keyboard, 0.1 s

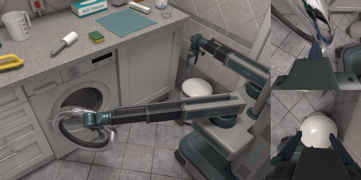R 437 1101 1420, 0 100 0, 81 0 58, 80. L -202 1072 794, 11 88 47, 79 -36 49, 0. Camera 1651, 0 69 72, 100 1 0

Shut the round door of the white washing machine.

L> d5 w21 j1
